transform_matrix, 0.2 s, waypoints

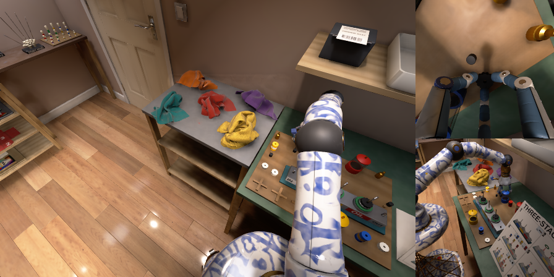R 657 92 25, -1 0 -100, 95 32 -1, 28, tips 0 -23 146, 19 11 146, -19 10 145. Base. Camera 4 192 682, 53 34 -78, 54 -84 0
matrix: -0.315 0.949 -0.006 0.657 0.949 0.315 0.000 0.092 0.001 -0.006 -1.000 0.025; gripper: 0.028; thumb: 0.000 -0.023 0.146; index: 0.019 0.011 0.146; middle: -0.019 0.010 0.145
base: 0.000 0.000 0.000

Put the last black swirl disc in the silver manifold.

matrix: -0.500 0.864 0.050 0.620 0.865 0.496 0.072 0.093 0.038 0.079 -0.996 0.055; gripper: 0.014; thumb: 0.000 -0.016 0.144; index: 0.012 0.007 0.143; middle: -0.011 0.007 0.142
base: 0.000 0.000 0.001
